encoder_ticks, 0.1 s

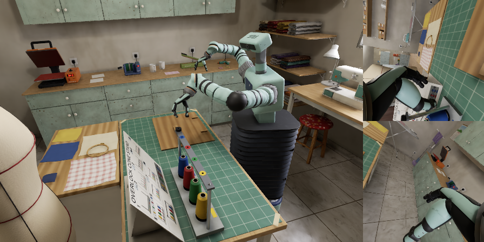R joints 138 116 -105 128 -130 103 -150, 400 -399 1142, 0 -1 -100, 91 -42 0, 81, tips 13 -10 103, 18 89 104, 3 90 105. L joints 94 72 -68 108 102 -126 96, 541 309 1091, -8 48 -87, -98 -17 0, 38, tips 13 -14 105, 20 -64 106, 5 -64 106. Torso joints 230. Base. Camera 488 1316 1607, 5 -88 -48, -100 -3 -4
3617,3367,849,3509,570,3219,340,81,13,-10,103,18,89,104,3,90,105,3117,2863,1274,3278,3203,617,3142,38,13,-14,105,20,-64,106,5,-64,106,230,0,0,2048

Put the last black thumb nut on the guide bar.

3617,3367,849,3509,570,3218,340,81,13,-10,103,18,89,104,3,90,105,3140,2795,1243,3281,3234,608,3254,38,13,-14,105,20,-64,106,5,-65,106,230,0,0,2048
